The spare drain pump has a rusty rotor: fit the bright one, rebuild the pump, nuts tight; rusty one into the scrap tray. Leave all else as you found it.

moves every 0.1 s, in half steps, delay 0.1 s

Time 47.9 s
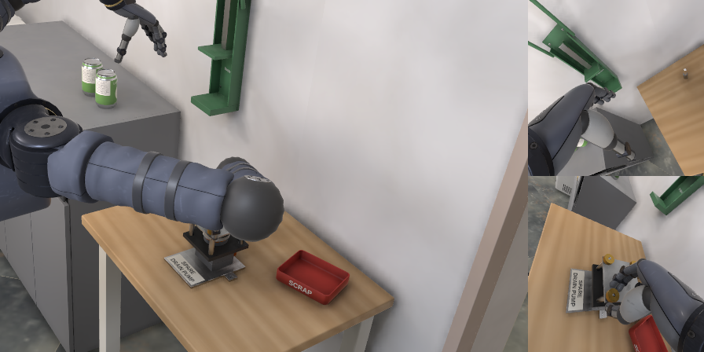C530 R496708547500600500494500600028t514525624i524568625m506568625r490540566l479539560e511631450 L443641619500600500424500435096t515512623i521394624m504394625r487393622l472396602e359621642

R498500499500558500500
R502500501500568500500
R502500501500578500500e507524525
R501500503500588500500
R501500503500596500500
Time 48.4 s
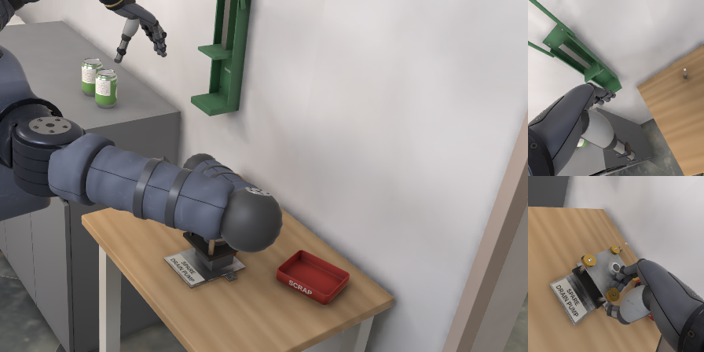C530 R496708547500600500550500586028t514525624i524568625m506568625r490540566l479539560e511636451 L443641618500600500424500435096t515512623i521394624m504394625r487393622l472396602e359621642

R499500502500602500500e515530595
R501500503498604499500
R502500501498604499500
R498502499497604501500e496524604
R497502501497604501500e496488604
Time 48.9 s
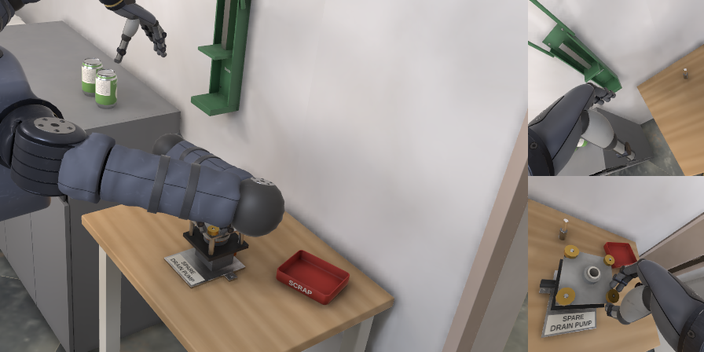C530 R496708547499600501600501498028t514525624i524568625m506568625r490540566l479539560e513646480 L443641619500600500424500435096t515512623i521394624m504394625r487393622l472396602e359621642

R499500502497604501500e493460598
R500498500497580501500e492456572
R500498500497538501500
R499498497497510501500
R499500497
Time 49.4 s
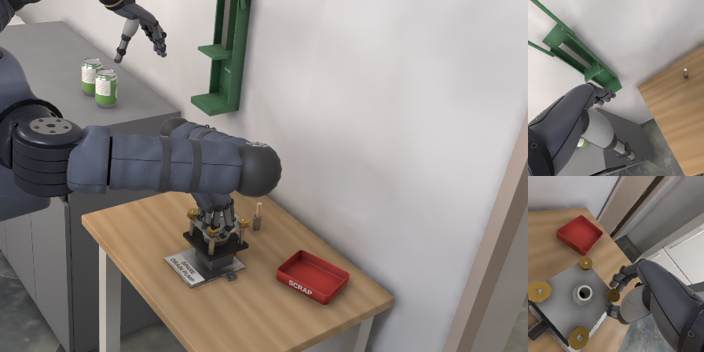C530 R496708547500600500584500445028t514525624i524568625m506568625r490540566l479539560e512639494 L443641619500600500424500435096t515512623i521394624m504394625r487393622l472396602e359621642

R500500500500500500500
hold
Rt501504500i500496500m500495500
R500500500500496500500e500490500
R500498500500492500500i500496500m500495500e502478501
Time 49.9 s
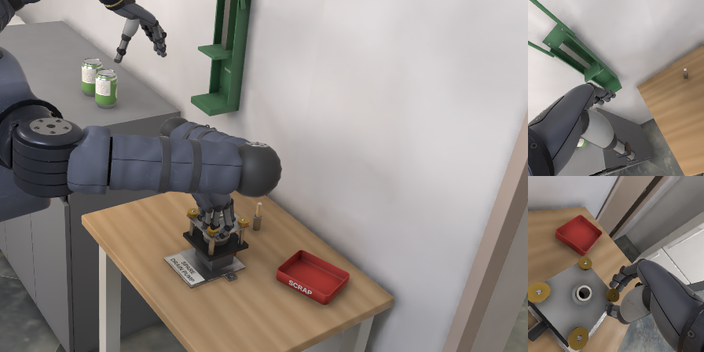C530 R496708547500600500584500446024t515527624i524566625m506566625r490540566l479539560e512640495 L443641619500600500424500435096t515512623i521394624m504394625r487393622l472396602e359621642

R500498500500488500500t500500501i500496500e502478501
R500500500500464500500t500506499i499498500m500497499r500500499l500500499e505478486
R500500500500426500500t501511497i499496498m500494497r500500497l500500497
R498500499500398500500t501514496i499494498m500493497
R498498499502390501500r500500497
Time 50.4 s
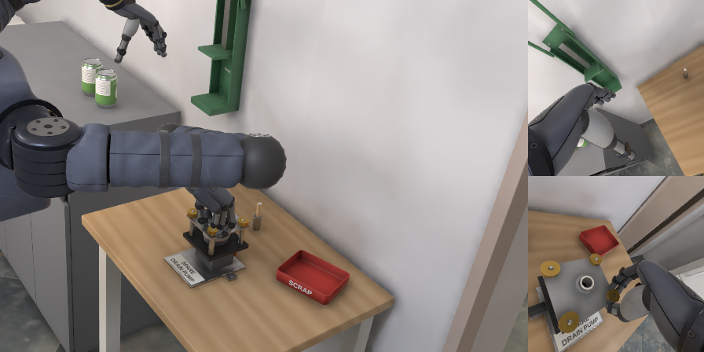C530 R496708547500600500600500495019t516530624i523564625m506563625r490540564l479539557e514632487 L443641619500600500424500435096t515512623i521394624m504394625r487393622l472396602e359621642

R500498500502390501500t501516495i499491498m499491497r500500497l501501498e506472397
R500498500500390500500t501518494i499490497m499490496l501501498
R499498502500390500500t501519494i498490497m500490496r500500497l501501498e491476394
R500498500500390500500r500500497l500500498
R498500499502396501500t500519494i498491497m500490496l500500498e485462434
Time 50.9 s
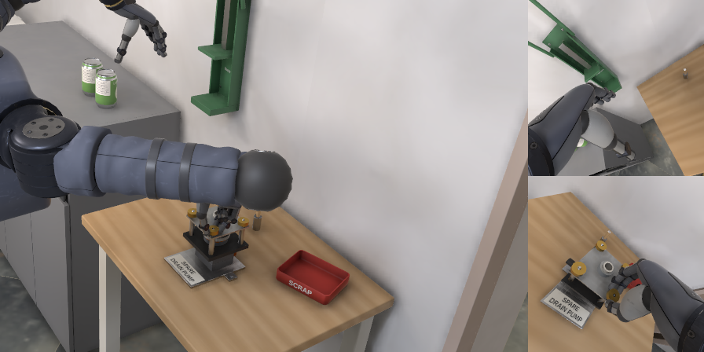C530 R496708547500600499555501584017t516530624i524563625m506562625r490540560l479540554e513625460 L443641619500600500424500435096t515512623i521394624m504394625r487393622l472396602e359621642

R497500501502408501500r500501497l500500498
R496500499501416503500
R497498501502434501500e493432532
R502498501502456501500r500501499l500501499e496466519
R502498501500468500500e500498510
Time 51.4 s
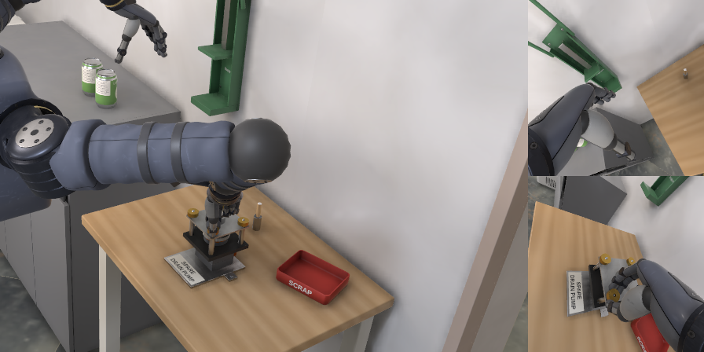C530 R496708547500600500492500600017t516530624i524562625m505562625r490541557l479540552e511612460 L443641619500600500424500435096t515512623i521394624m504394625r487393622l472396602e359621642

R502500501501468498500
R499500502501466498500t498514496i499493498m500493497r499501499l500501499
R499498502500466500500e506556477
R500498500500464500500r499502499e505560479
R502500501500444500500t498517495r500501500e507568490
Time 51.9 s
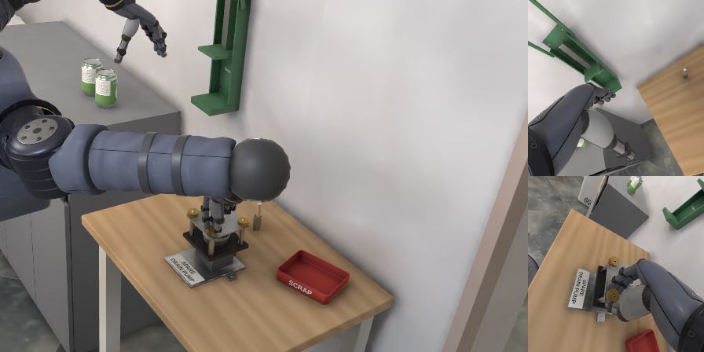C530 R496708547500600500459500591017t516530624i524562625m505561625r490542556l478542551e512622457 L443641618500600500424500435096t515512623i521394624m504394625r487393622l472396602e359621642

R500500500500422500500t498518494i498492497m501492496
R500500500500408500500i498491497
R501500503500398500500t499519493m500490496e512524578
R501500503500392500500
R499500502500388500500e503508597
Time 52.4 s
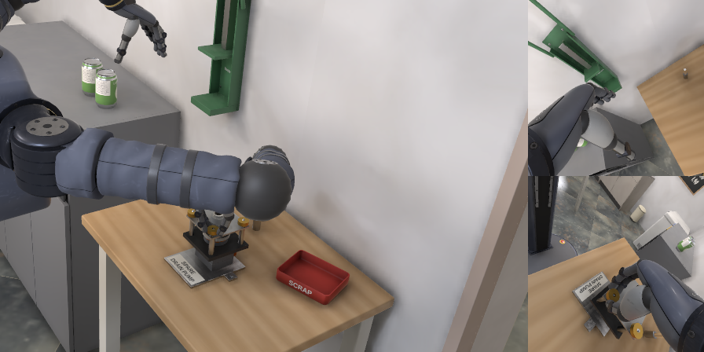C530 R496708547500600500404500527017t515531624i524563625m506562625r490543556l478542551e514633471 L443641619500600500424500435096t515512623i521394624m504394625r487393622l472396602e359621642

R499500502500388500500
R499500502499388497500e492498596
R499498502499390497500
R499496502499390497500e484484579
R497494501499388497500
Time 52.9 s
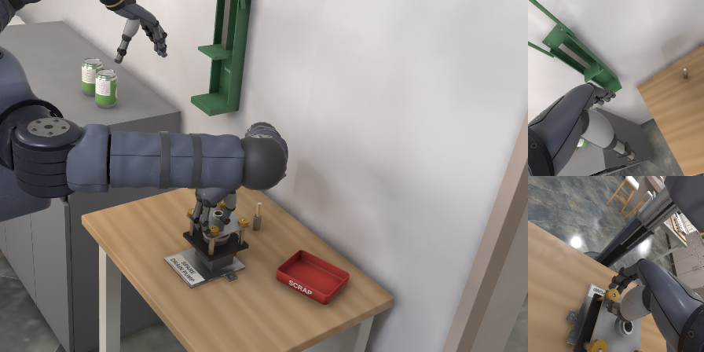C530 R496708547499600501421500439017t516530624i524562625m506562625r490543556l478542551e513633491 L443641619500600500424500435096t515512623i521394624m504394625r487393622l472396602e359621642

R497494501499388497500e484480555
R497494501499388497500
R500494500499388497500e488474531
R500496500499414497500t498518494
R500498500499458497500
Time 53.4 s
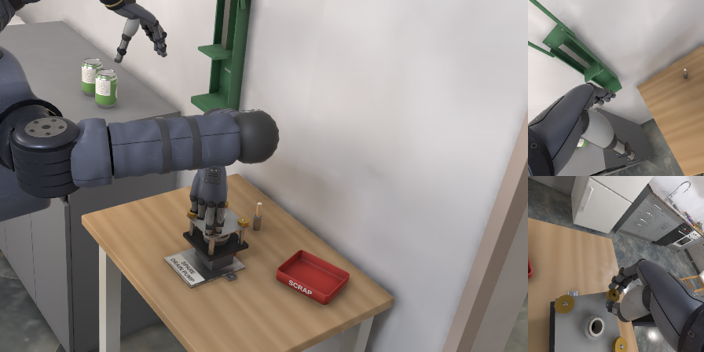C530 R496707547499600500511500401017t515531624i524563625m506562625r490543556l478542551e509628504 L443641619500600500424500435096t515512623i521394624m504394625r487393622l472396602e359621642

hold
R500500500501498498500
hold
R498494499
R498480499
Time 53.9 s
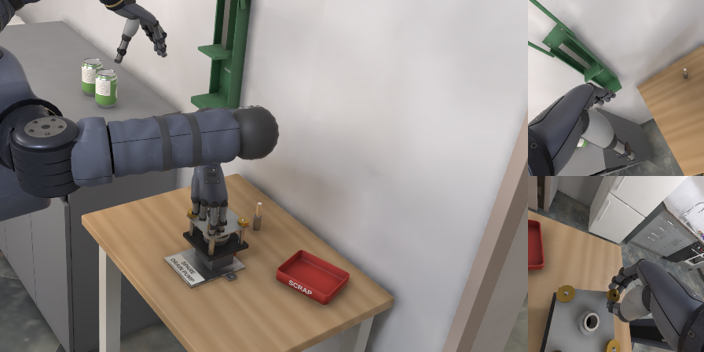C530 R496706547500600500522500402017t514531624i524563625m506562626r490543556l478542551e509627504 L443641619500600500424500435096t515512623i521394624m504394625r487393622l472396602e359621642

R507470497
R518468495e509508477
R526468491500504500500e517556458
R532480488500534500500t502518494m500489495e511542466
R536492486500568500500e504486483
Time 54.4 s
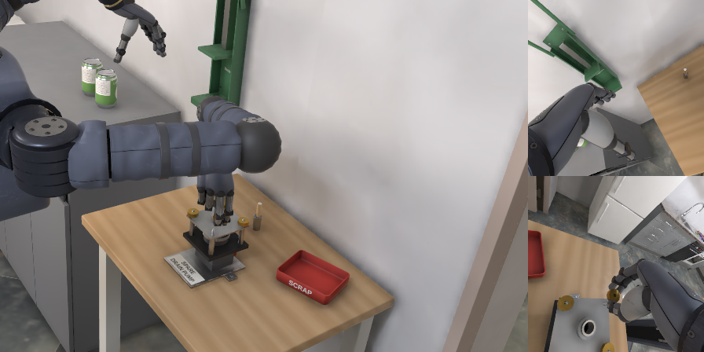C530 R501699546500600500511500401017t513531624i524562625m506562626r490543556l478542551e511632498 L443641619500600500424500435096t515512623i521394624m504394625r487393622l472396602e359621642

R536494491503584499500e503466485
R536496491503590499500e506486477
R541500487502592501500e508508467
R549502482502592501500e509512455
R550508481503590499500
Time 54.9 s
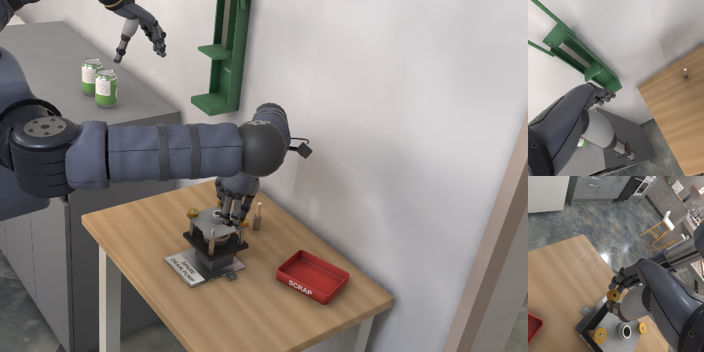C530 R511698543500600501440501420017t513531624i524562625m506562625r490543556l478542551e513628492 L443642619500600500424500435096t515512623i521394624m504394625r487393622l472396602e359621642

R545514485503590499500
R538522487502592501500t503518494i498490497
R532530488502592501500
R528546490503590499500
R525560493504590501500e496528432
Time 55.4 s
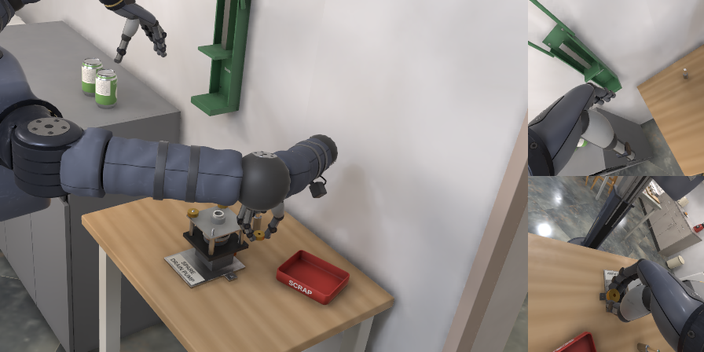C530 R522705540501600502400501495017t514530624i524562625m506562625r490543556l478542551e514635478 L443641619500600500424500435096t515512623i521394624m504394625r487393622l472396602e359621642

R516574494503590502500e492528431
R508584496504588501500e489530432
R499590497504586501500e487530438
R498586499504582501500e486526447
R497572501504568501500e489522463
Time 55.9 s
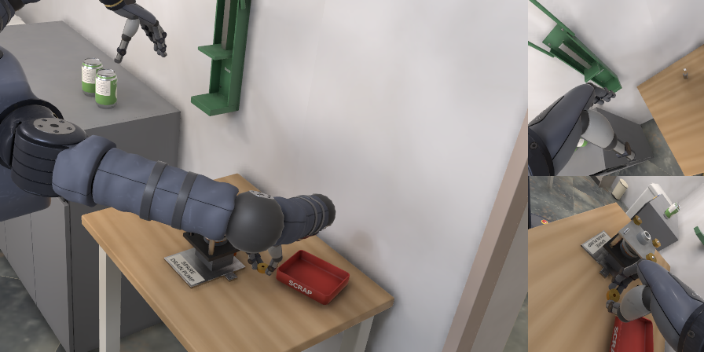C530 R526728539502600503436499577017t515530624i524562625m506562625r490543556l478542551e512644458 L443641619500600500424500435096t515512623i521394624m504394625r487393622l472396602e359621642

R496556499503550499500
R494538501503528499500
R497524501501510498500
R499510502t501513496i499493498m500492497
Rt501512497m500493497
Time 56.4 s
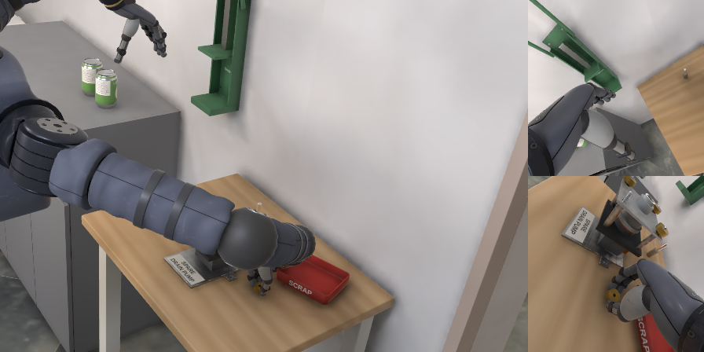C530 R525738539503600504457498590017t515530624i524562625m506562625r490543556l478542551e511648455 L443641619500600500424500435096t515512623i521394624m504394625r487393622l472396602e359621642

R498500499
hold
Rt500511497i499495498m500494498
R500502500t500504499i500498499m500498499
R500504500t500499500i500501500m500501500
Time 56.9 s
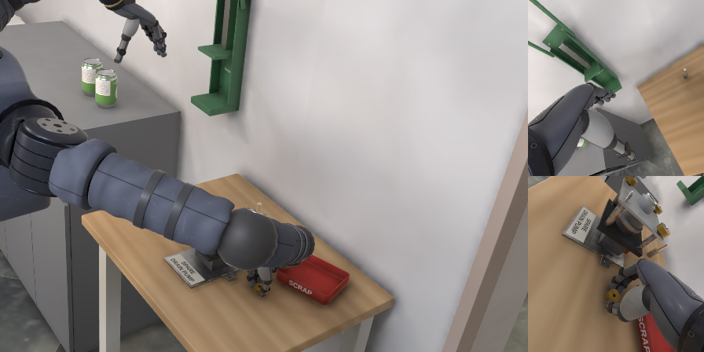C530 R525738539503600504457498590018t515529624i524562625m506562625r490543556l478542551e511648455 L443641619500600500424500435096t515512623i521394624m504394625r487393622l472396602e359621642

R500502500t500498500i500502500m500502500
R500498500500502500500t500497500i500503500m500503500
R500476500501518503500t500495500i500504500m500504500
R501450498501538503500t500495500i500505500m500506500r500499502l500499501
R500436500502546501500t500497500r500498506l501497503e499438470
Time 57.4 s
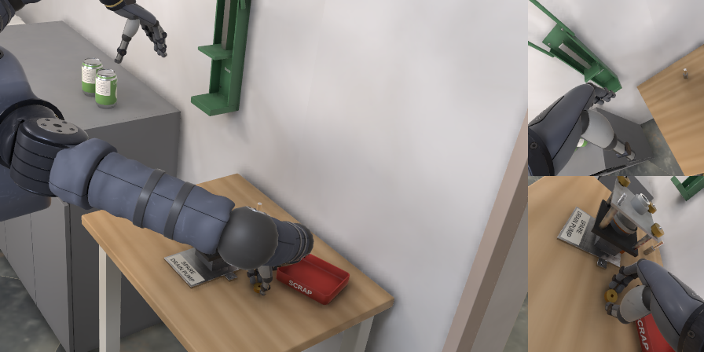C530 R525735539503600503466498594027t515525624i524567625m506567625r490543556l478542551e511646454 L443641619500600500424500435096t515512623i521394624m504394625r487393622l472396602e359621642

R497434501502548501500m501502500r500499505l501498506e498428474
R499436502501548503500r500499503l501499504
R499444502501542503500i499500500r500498504l500500502
R499450502501538503500l500500502e494450488
R496452502501538503500r500499503e490480476
